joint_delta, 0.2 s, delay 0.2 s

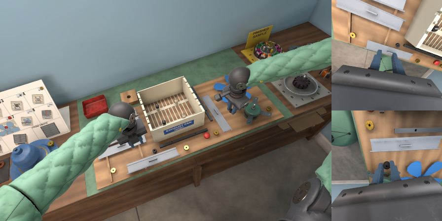R joints 8 121 -14 135 -71 65 -38, 476 -485 97, 0 0 -100, 95 -30 1, 19. L joints 128 16 -120 104 -57 66 48, 684 -79 151, 0 0 -100, -40 -92 0, 29. Torso joints 462. Base. Camera 289 65 879, 45 -38 -81, -75 -65 -11

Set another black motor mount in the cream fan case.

R371515688411570552496492 L499499500499500500500500 B500500500
